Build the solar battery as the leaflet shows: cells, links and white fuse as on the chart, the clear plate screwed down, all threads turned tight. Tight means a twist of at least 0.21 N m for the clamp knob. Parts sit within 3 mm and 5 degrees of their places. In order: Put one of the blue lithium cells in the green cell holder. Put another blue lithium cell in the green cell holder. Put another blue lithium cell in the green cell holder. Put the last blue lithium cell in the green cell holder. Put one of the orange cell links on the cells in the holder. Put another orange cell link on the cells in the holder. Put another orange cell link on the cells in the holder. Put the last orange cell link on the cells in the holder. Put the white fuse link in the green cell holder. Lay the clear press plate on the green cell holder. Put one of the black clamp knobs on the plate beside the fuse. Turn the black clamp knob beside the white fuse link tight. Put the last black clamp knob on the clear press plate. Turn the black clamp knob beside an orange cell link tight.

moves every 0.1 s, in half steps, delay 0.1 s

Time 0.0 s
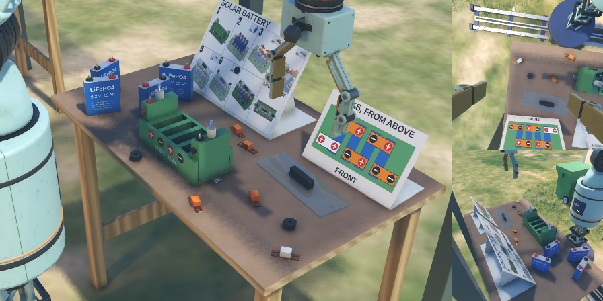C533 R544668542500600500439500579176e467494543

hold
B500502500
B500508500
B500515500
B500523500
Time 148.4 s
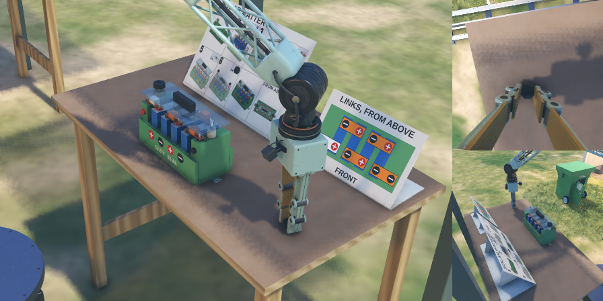C533 R542739545501600499464501593029e450591583

hold
R500488500
R499474502500496500500
R496456505502480501500
R490446509502464501500
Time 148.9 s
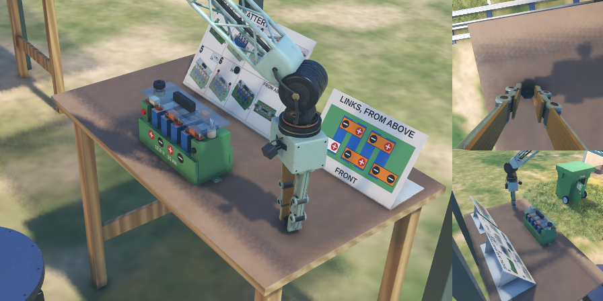C533 R542736545501600499463501593029e449588584

R480434521502450501500
R470432532499444502500
R457438544499440502500
R447446554501440504500
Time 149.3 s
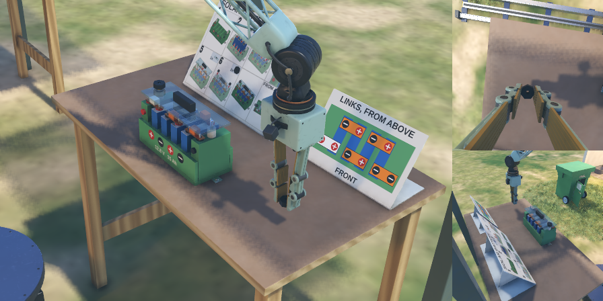C533 R538723549503600500433502574029e445573587

R442450558501440504500
R440450562502438505500
R440450562502438505500
R443450561502440507500
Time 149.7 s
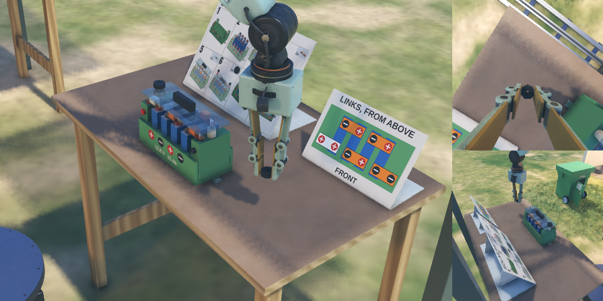C533 R527712562503600499407503536029e438553594

R440452562502440507500
R441452560502440505500
R440454562502440505500
R442460562502440505500
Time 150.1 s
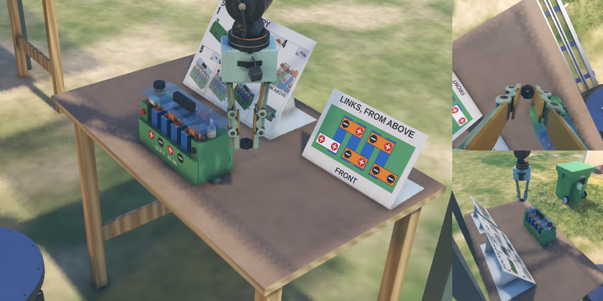C533 R514701575503600500400502490029e430536602

R441472560501440504500
R444484557501444504500
R453494549502454505500
R463502538502466505500
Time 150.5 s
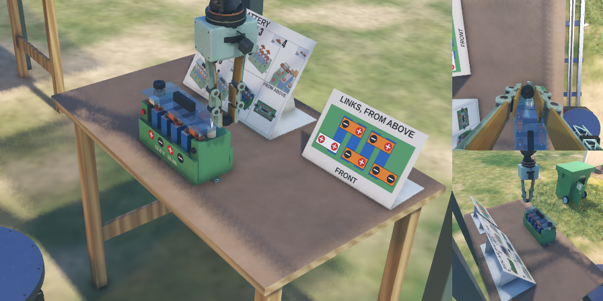C533 R502694589502600500415502448029e422524611

R474506527502478505500
R485506518501486503500
R494502506
hold
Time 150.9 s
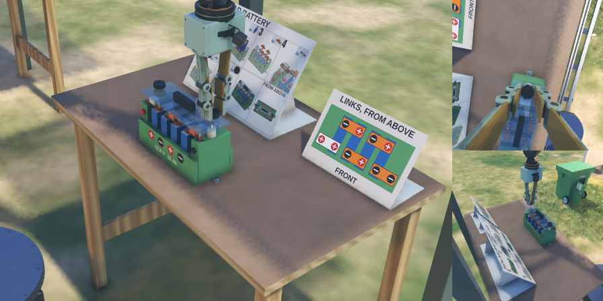C533 R496695595500600500426501432029e420521614

hold
hold
R499506502
R497514501
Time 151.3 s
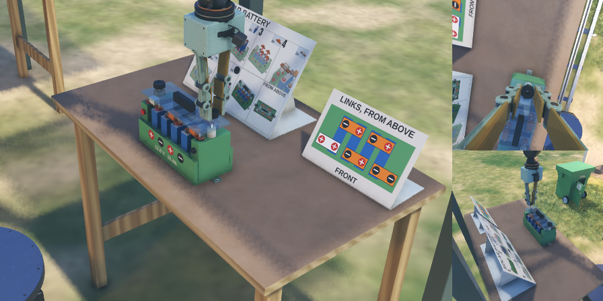C533 R496695595500600501427501432029e420522614

R498518499
R500518500
R500516500
R500516500500506500500
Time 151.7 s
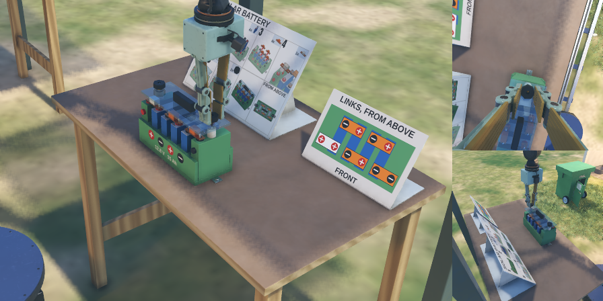C533 R495698596500600501427501432029e422523614

R500508500500534500500
R502506501500564500500
R502506501500576500500
R500506500500578500500
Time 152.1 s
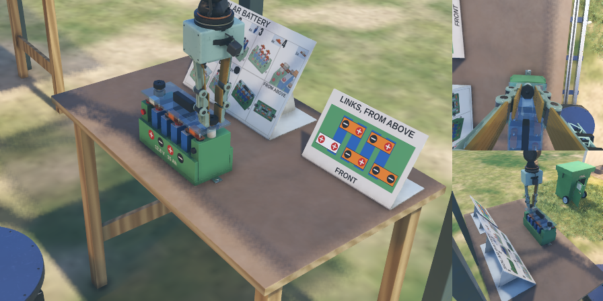C533 R495700596500600501412500452029e423524613

R500506500501580498500
R500506500500580500500
R500506500500580500500
R500506500500580500500
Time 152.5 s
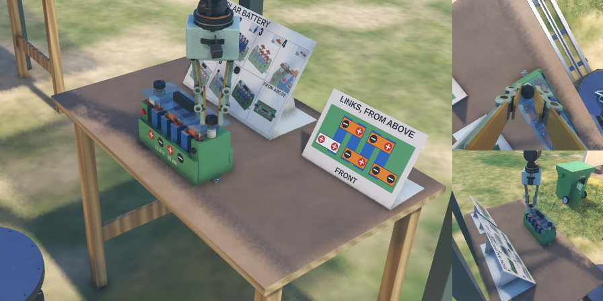C533 R495700596500600500401500510029e423524614

R500506500500580500500
R500504500500580500500
R500504500500580500500
R500504500500580500500
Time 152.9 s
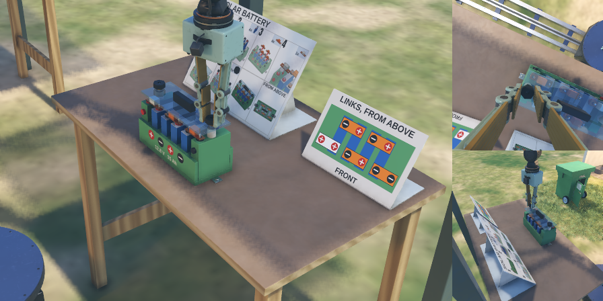C533 R495700596501600500424500565029e423524614

R500504500500580500500
R500504500500580500500
R500504500500580500500
R500504500500580500500
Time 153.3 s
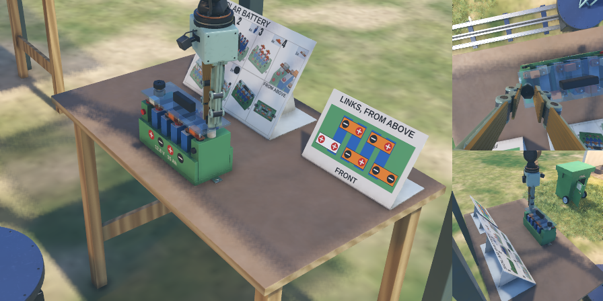C533 R495700596500600500474500597029e423524614

R500504500500580500500
R500504500500580500500
R500504500500580500500
R500504500500580500500
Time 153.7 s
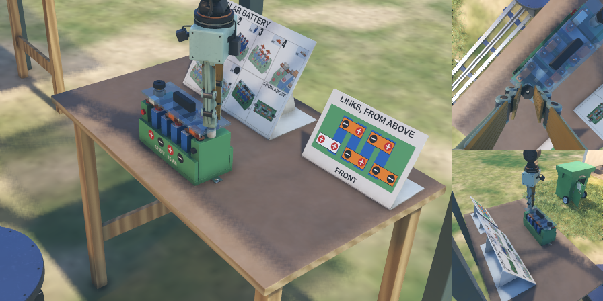C533 R495700595500600499534501594029e423524614

R500504500500578500500
R499504502500580500500
R499504502500580500500
R499504502500580500500
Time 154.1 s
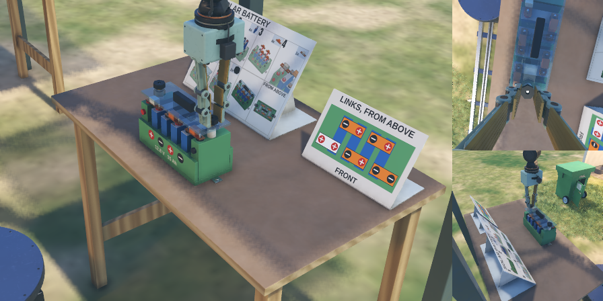C533 R495700595500600499582501558029e423524614

R499504502500582500500
R499504502500584500500
R499504502500582500500
R499504502500582500500
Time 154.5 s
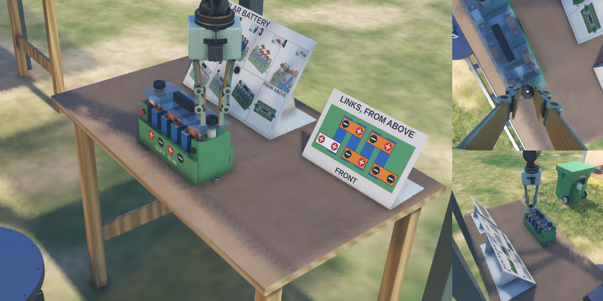C533 R495700595499600499600501500029e423524614

R499504502500584500500
R499504502500584500500
R501504503500582500500
R501504503500582500500
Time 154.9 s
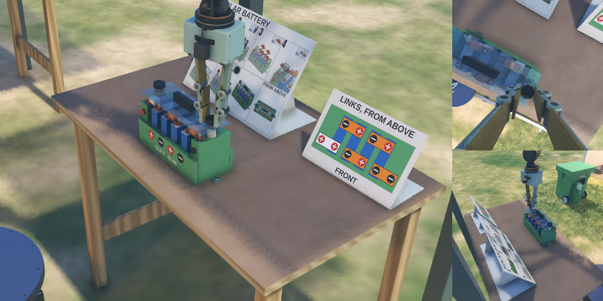C533 R495700595499600499581500441029e423524614

R501504503500582500500
R502504501500582500500
R502504501500584500500
R502504501501576498500
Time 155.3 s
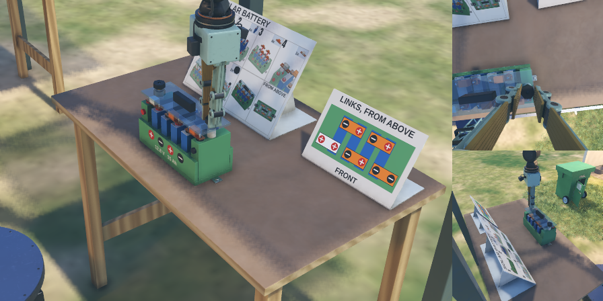C533 R495700595499600500531500405029e423525614

R502504501501546498500
hold
hold
R502504501500500500514
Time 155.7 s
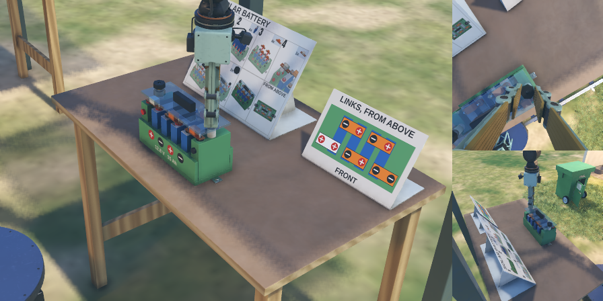C533 R495700596499600500496500400029e423525614

hold
hold
hold
hold
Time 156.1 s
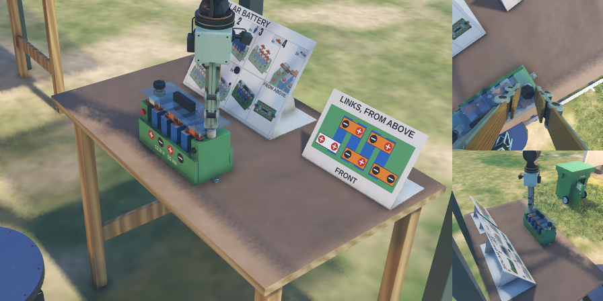C533 R495701596499600500496500400040e423525614

hold
hold
R500500500500480500500
R500498500500446500500
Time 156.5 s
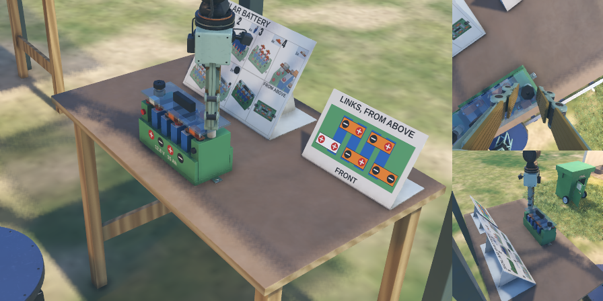C533 R495701596499600500496500400044e423525614

R500500500500424500500
R500500500500420500500
R500500500500420500500
R500500500500420500500
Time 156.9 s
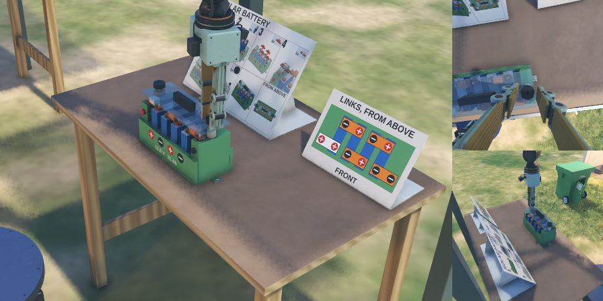C533 R495701596499600500545500410043e423525614

R500500500500418500500
R500500500500420500500
R500500500500420500500
R500500500500420500500
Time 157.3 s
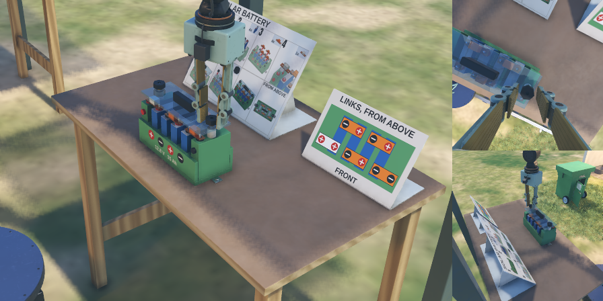C533 R495701596499600500588500453043e423525614

R500500500500420500500
R500500500500420500500
R500500500500420500500
R500500500500420500500
